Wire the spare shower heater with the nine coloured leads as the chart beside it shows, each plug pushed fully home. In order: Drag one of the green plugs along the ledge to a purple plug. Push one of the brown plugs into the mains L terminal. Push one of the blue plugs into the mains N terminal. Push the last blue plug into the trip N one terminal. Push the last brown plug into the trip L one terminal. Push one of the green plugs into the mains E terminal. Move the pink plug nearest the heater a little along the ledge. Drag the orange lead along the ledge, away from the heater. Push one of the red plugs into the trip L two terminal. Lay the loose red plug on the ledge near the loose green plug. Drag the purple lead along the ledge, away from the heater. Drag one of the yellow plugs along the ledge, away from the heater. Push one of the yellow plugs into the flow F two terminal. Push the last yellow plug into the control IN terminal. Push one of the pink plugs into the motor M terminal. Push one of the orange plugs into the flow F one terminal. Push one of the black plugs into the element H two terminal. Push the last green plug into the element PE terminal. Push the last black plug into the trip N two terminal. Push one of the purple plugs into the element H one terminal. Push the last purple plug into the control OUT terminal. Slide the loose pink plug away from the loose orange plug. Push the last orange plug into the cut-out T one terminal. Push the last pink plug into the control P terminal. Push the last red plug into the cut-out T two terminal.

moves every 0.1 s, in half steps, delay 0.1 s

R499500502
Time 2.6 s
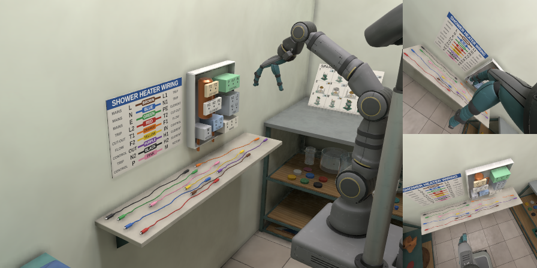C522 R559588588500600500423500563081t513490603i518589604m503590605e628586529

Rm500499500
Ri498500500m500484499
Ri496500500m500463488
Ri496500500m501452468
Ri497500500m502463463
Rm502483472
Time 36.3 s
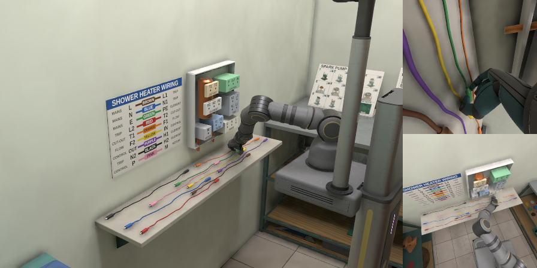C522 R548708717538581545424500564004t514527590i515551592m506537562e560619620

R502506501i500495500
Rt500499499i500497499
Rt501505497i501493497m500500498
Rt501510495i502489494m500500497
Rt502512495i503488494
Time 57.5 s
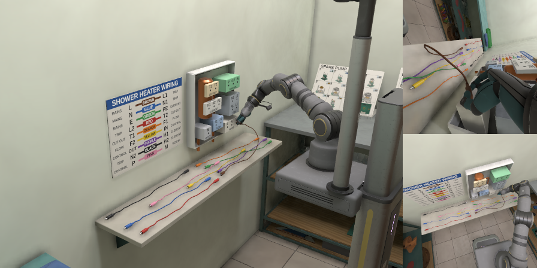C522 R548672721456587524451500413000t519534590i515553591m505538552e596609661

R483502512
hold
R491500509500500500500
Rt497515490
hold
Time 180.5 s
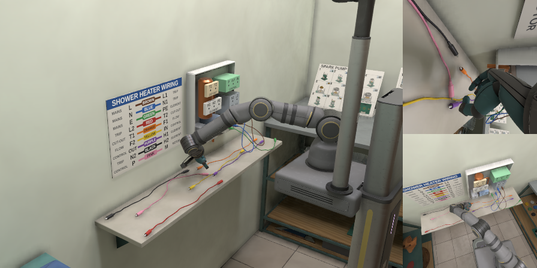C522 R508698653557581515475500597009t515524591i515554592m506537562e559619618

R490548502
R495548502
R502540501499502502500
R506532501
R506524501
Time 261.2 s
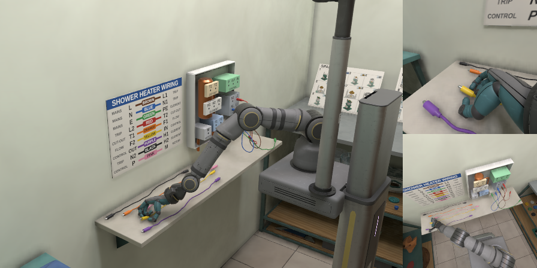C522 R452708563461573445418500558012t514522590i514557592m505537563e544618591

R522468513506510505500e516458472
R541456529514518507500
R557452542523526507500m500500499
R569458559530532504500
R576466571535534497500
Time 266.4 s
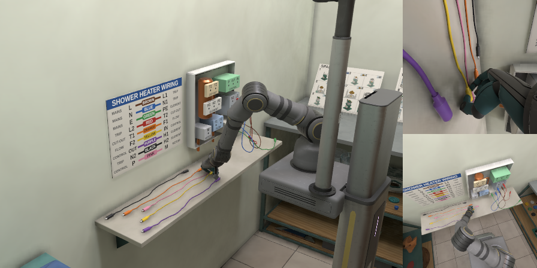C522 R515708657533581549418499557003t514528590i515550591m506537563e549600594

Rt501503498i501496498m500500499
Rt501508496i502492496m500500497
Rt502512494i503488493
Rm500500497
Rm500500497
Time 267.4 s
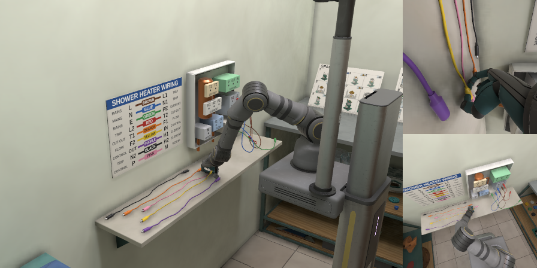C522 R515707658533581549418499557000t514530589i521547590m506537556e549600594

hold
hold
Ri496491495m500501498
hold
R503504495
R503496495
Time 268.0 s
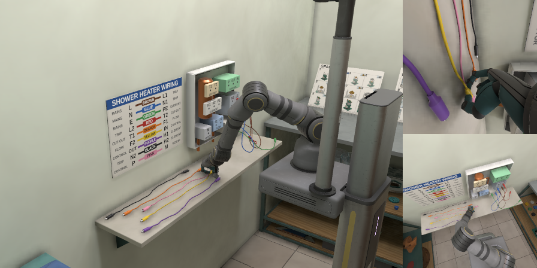C522 R515707658533581549418498557000t513530589i522547590m506538553e549600594

R504488496
R507480499
R512474504i495491495
R512474504t502506498i494494497
R510482503t502504499i496495498
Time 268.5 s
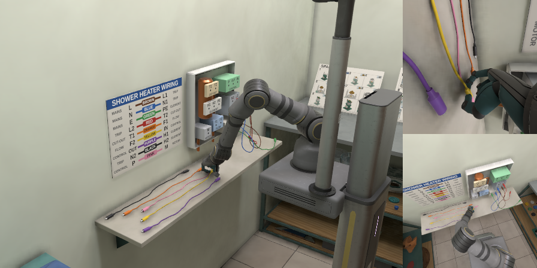C522 R516704657533581548418500557000t513530589i518548592m506538553e552596594

hold
Ri501494497
hold
hold
hold
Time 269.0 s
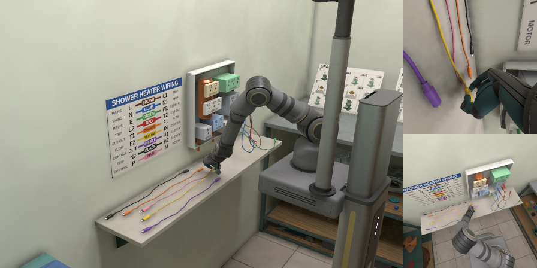C522 R517703657533581548418500557002t514529590i515548592m506538553e552595594

hold
R499498502
R501486503
R502470505500498500500
R512452517502492501500
R525440530504484502500
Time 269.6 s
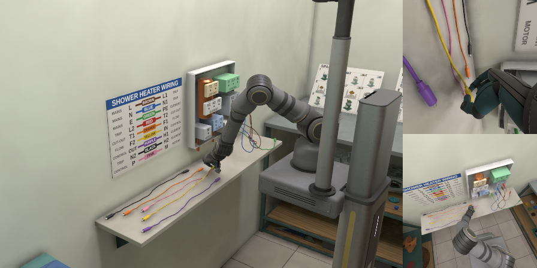C522 R517699658533581549417500556002t514529590i515548592m506538553e554592594

R538430550506472505500
R548426564508464506500
R549428571508456506500t501507497
R547432572506452505500t501508497i502493496
R538438568506450505500t501509496i502491495
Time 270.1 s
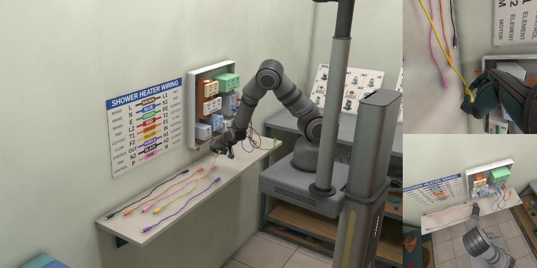C522 R525685670517579559406494535002t514529590i515548592m506538553e566579605

R531444563504448504500t501510495i502490494
R526450555504448504500t501511494i501489493
R521456548505448503500t502512494i502488493
R515462541504448502500
R513468536503448499500
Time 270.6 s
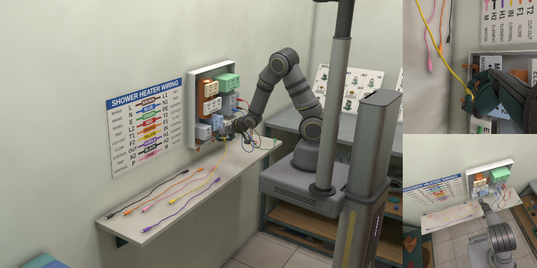C522 R529675681494577564400491501001t513530590i515548592m506538553e579573618

R512472530501448498500
R511474528500448496500
R509474522498448495500
R508476520498448495500
R510476516496448494500
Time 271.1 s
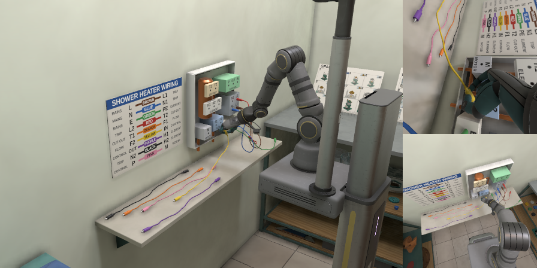C522 R530670686474577558406493467001t513529590i515548592m506538553e585573624

R512478512496448491500t502508496i502492495
R513478509494450490500t502505498i501495497
R515478505493450487500
R517478502493452487500
R518480500492452485500
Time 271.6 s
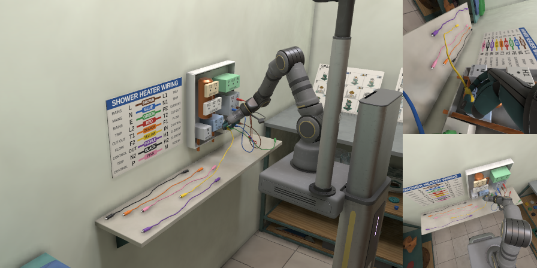C522 R532665687461581544422496438002t515529590i515548592m506538553e585574629

R518482500492456485500
R513486502494462486500t501507497i502493497
R504492506495470488500t500506497i501494497
R496496509496476491500
R494500508
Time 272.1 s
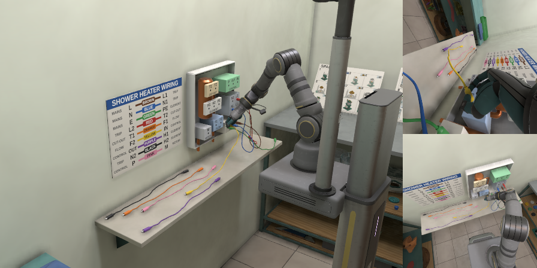C522 R534663687459586531440500420002t514529590i515548592m506538553e582578633

hold
hold
hold
hold
hold
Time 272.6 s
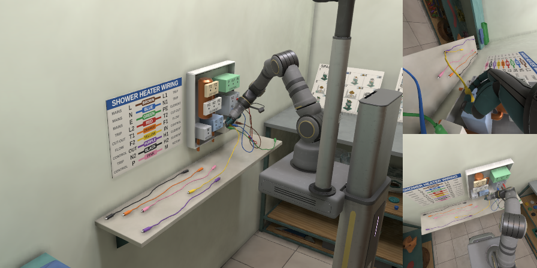C522 R533663688459587529442500418002t514529590i515548592m506538553e581579634

hold
R500500500
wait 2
R495500502
R490500506
R487500509500498500500
R486500511
R486500511
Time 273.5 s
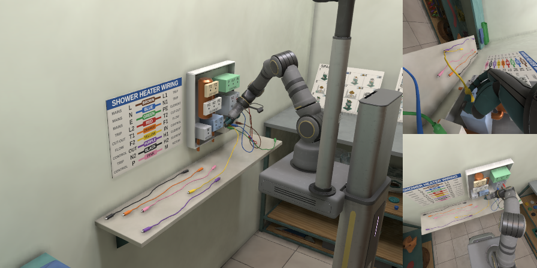C522 R531663689459587528443500418002t514529590i515548592m506538553e580580635

R487500509
R487500509
R489500508
R489498508
R489494508
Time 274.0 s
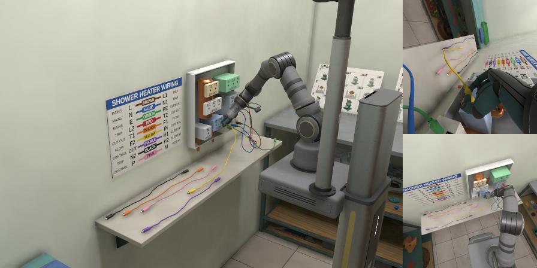C522 R529663691459587528443500418002t514529590i515548592m506538553e579581636

Rt501507497
Rt500508496i501493496
Rt500509496i501492496
Rt500510495i502491495
Rt500512494i502489494
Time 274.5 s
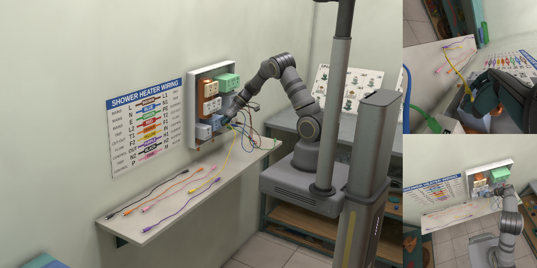C522 R529663691459587528443500418002t515529590i515548592m506538553e579581636

Ri502488493
R496500503500498500500t501515492i502487492
R494500504500490500500t501518489i500485489
R491500504500482500500t501519489i501484489
R489498508500480500500
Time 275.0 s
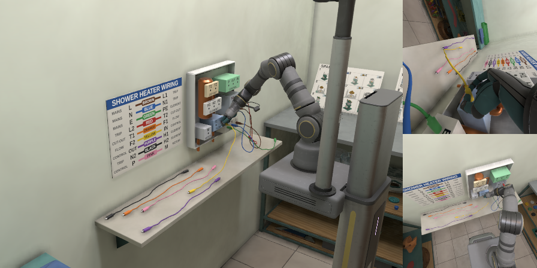C522 R528663691458587527446500416001t515529590i516548591m506538553e578582637

R488500510500480500500
R487500509500482500500
R485498508500486500500
hold
hold
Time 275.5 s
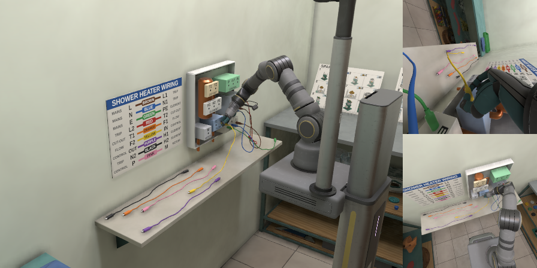C522 R528663692455587522455500411001t517530590i516548592m506538553e577585640

hold
hold
R491500504500498500500
R494500504
hold
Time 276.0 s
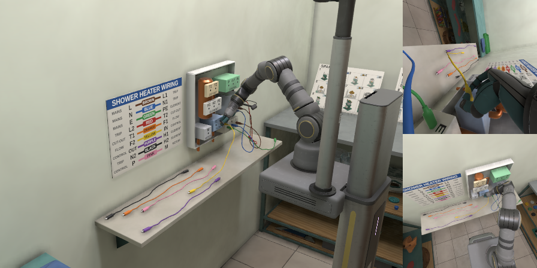C522 R527663692455587522456500410001t517530590i516548592m506538553e577586640

Rt499514492i502487492
R497500501t500505498i501495498
R500500500t500499500i499500500
R500500500500502500500t500499500i499501500
Rt499498500i499502500
R503494499t500498500i500502500
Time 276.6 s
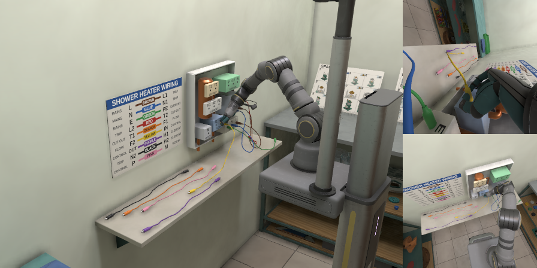C522 R527662692455586522456500410003t517528590i515549592m506538553e577585640

R508484497t500497500i500503499
R512472495t500497500
R514466494t499499500i500503500m500499502
R512472495m500499505
Rt498501500m500498506
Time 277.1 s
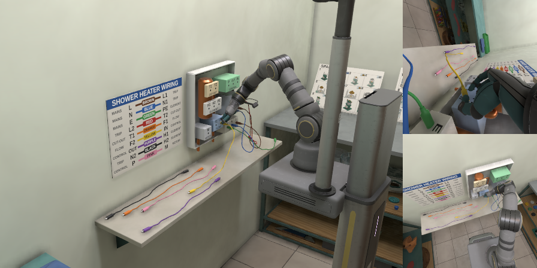C522 R529659691455586522455500410008t517525590i515553591m506537554e579583638

Rm500499506
Rm499500505
hold
hold
R501486489497506496500
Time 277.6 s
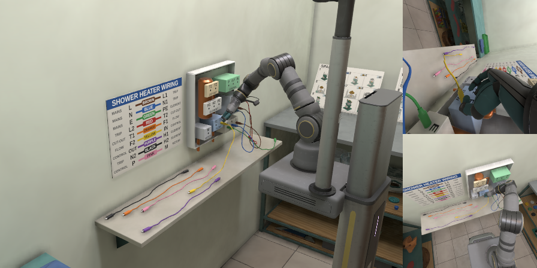C522 R529657691455587522456500410007t515526590i515554592m505536562e579582638

R501474476492514494500
R497470461487526489500
R495476453482534487500
R487490449478538485500
R484502447477540484500
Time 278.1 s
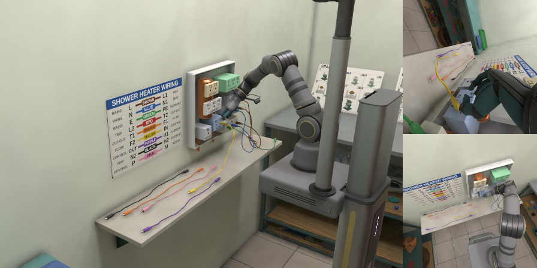C522 R529653685463590522444497417007t515526590i515554592m505536562e581577631

R480514445477542484500
R480524445474542485500
R480534445473542487500
R479540447472542488500
R478546449471542490500
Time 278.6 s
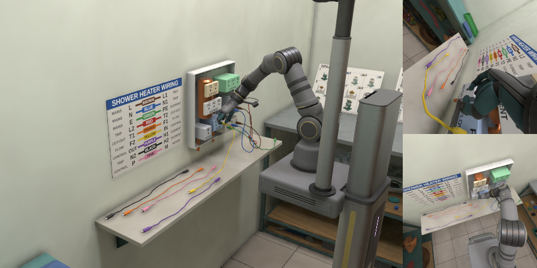C522 R526657674478596514422491437007t515526590i515554592m505536562e582574625

R478548449471542490500
R478550449471542490500
R480550450470542492500
R480550450470542492500
R482548451470542494500
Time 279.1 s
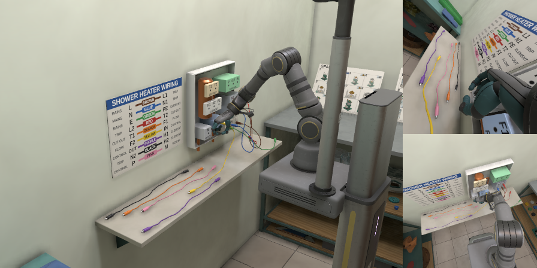C522 R522667664486599500407487464007t515526590i515554592m505536562e580574623

R479548452469542496500
R479546452469542496500
R479546452468540497500
R479544452468540497500
R481544453468540497500
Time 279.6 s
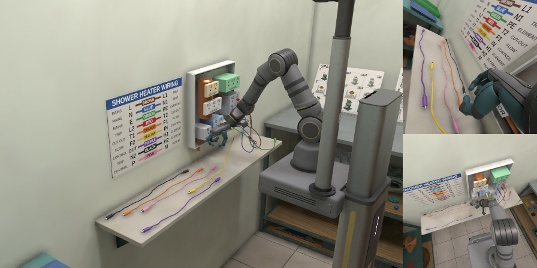C522 R518676653487598483401486495007t515526590i515554592m505536562e576576623

R480542454467540499500
R479542452467540499500
R478540454468542502500
R479540452468540502500
R478538454470540503500
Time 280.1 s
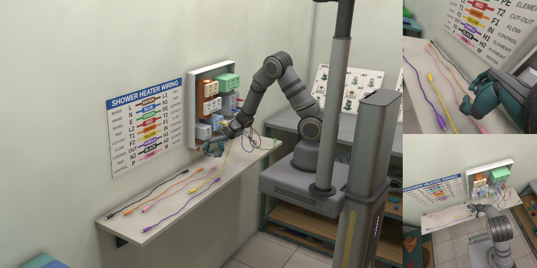C522 R513685643480592466404489525007t515526590i515554592m505536562e572579623

R478538454469540505500
R477536453469542505500
R478536451468542506500e464526491
R477534453470540507500
R478536455474538507500
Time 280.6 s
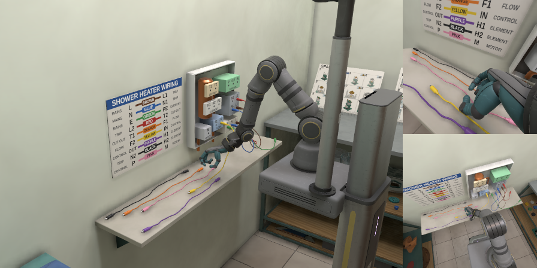C522 R508692633466582454415494552007t515526590i515554592m505536562e565584623

R480536459477534506500
R480538463481528506500
R484538470487522505500
R487530480
hold
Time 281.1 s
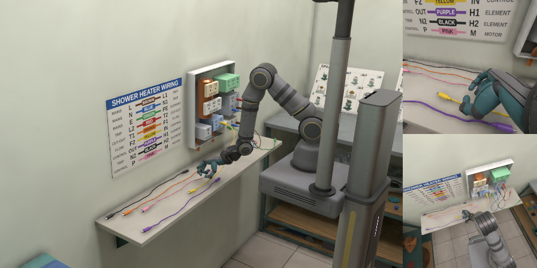C522 R504699626454574451427500569007t515526590i515554592m505536562e559590622

hold
hold
hold
R489504490t499496501i499503500
R478510478
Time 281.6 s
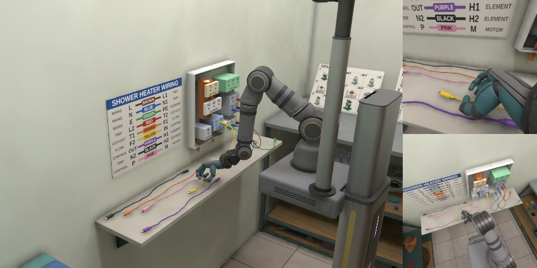C522 R503700624453573451428500570008t515525590i515554592m505536562e558591621

R462518463t499497500
R454524457t500499500
R456528458
R462530463
R475528474
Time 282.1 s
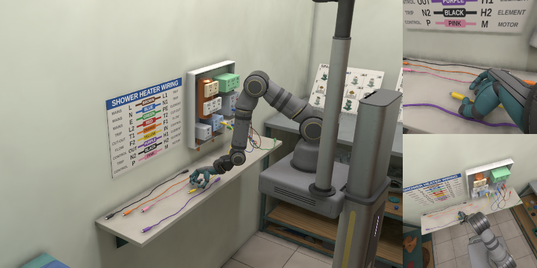C522 R495705617453573451428500570012t514522591i514557592m505536562e553596618

R484524483
R492518494
R496514498
R500508500499500502500
hold
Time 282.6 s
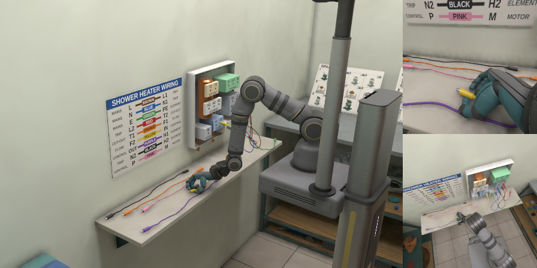C522 R493708615453573451428500570012t515522591i514557592m505536562e551600617

hold
hold
Rt499500500
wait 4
Rt499503500i500497500
Rt500505500i501495500
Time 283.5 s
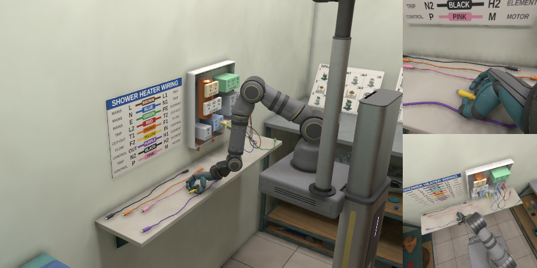C522 R493708615452573451428500570012t515522590i514557591m505536562e551600617

hold
Ri500495500
Ri500495500
Ri500495500
Rt499503499i501495500
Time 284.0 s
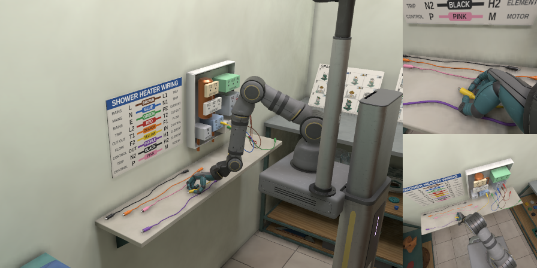C522 R493709615452573451428500570005t516525591i515550591m505536562e551600617

Rt499499499i501495500
Rt499502499i500497499
Rt500508497i501493496m500500498
Rt501513494i502490493m501500497
Rt500514494i502489494
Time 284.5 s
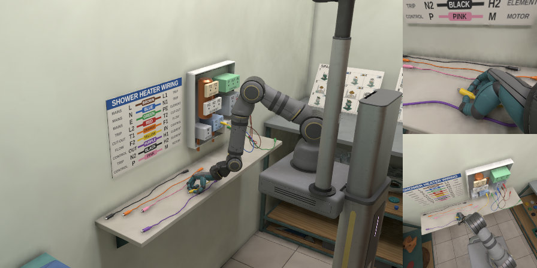C522 R493709615452573451428500570003t516526590i516547591m505536561e551600617

Rm500500497
hold
Ri502489493m500500497
Rt501514494
hold
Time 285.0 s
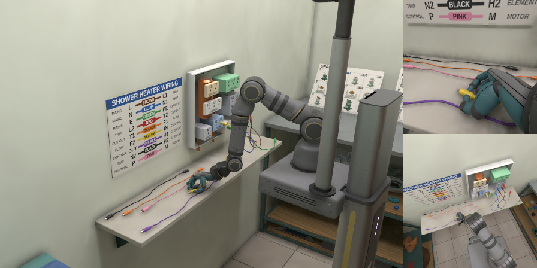C522 R493709614452573451428500570002t515527590i516546592m505537557e551600617

Rt501513494m500500498
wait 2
Rm500500498
R501500503
R501488503500502500500
R504472504503504499500e512474486
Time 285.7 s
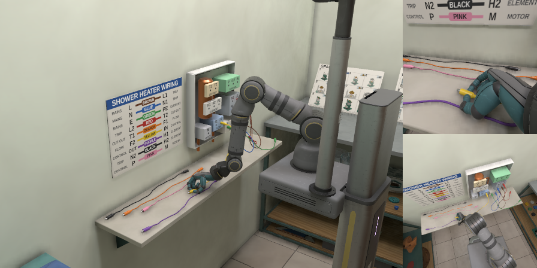C522 R493708615452573451428500570002t515527590i516546592m506537553e551600617

R509456509506512501500t501511495i502490494m500501499e520458474
R517444515511522501500t500507498i501493497e525448463
R527438522513534500500t500506498i501494497e531442455
R533436528518540500500t501507498e537440447
R539436535519546498500t501508497i502492495
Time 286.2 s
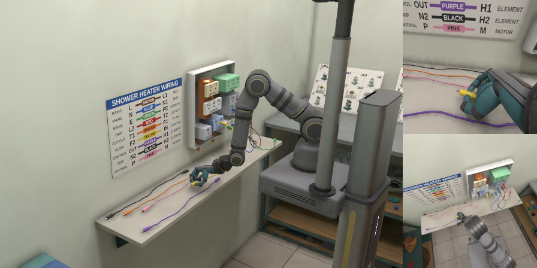C522 R496698618446576464440495580002t514527590i515547592m506538552e556590610

R539436537521548497500t501510496i502491494
R542434541520550496500t501511495i502490493
R545434545521550495500t502512495i501489493
R546434547519550494500t503513494i502488492
R548434551517552493500i502488492
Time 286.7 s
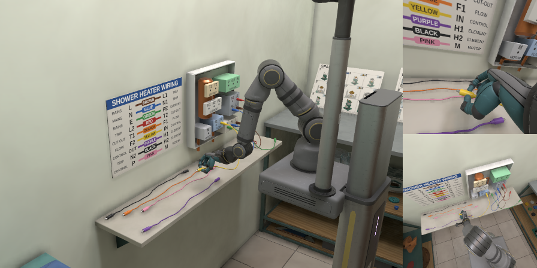C522 R504686627441580493468484593002t514528590i516546592m506538552e565580601

R549432554515552492500
R550430556514552489500
R552428557512552488500
R554426558511552487500
R556424562509552487500
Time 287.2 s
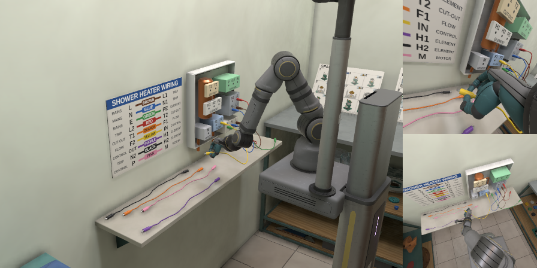C522 R514672638448583521500476597002t515528590i515546592m506538552e577572599

R558420562506552483500
R557418564504552482500
R559414565502552483500
R559412570500552482500
R562408573499552484500
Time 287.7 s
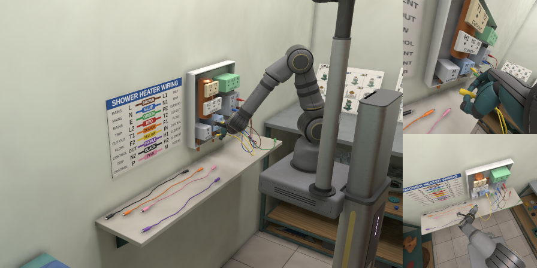C522 R525656651467586538530471591002t515528590i515546592m506538552e589567602

R561408579495552484500
R561408584494550486500
R559410592490546488500
R558414598490542493500
R557418606488536496500t501511495i502490494
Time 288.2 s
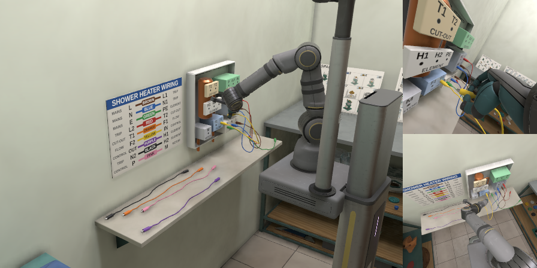C522 R538638667488590541555472579002t515528590i515546592m506538552e596566605

R554424612488530501500t501507497i502493496
R552430620490524506500t501506498i501494497
R550438623491516513500t501506497
R550446628494506521500t501508496i500492495
R550456628497498528500t501509495i501491494
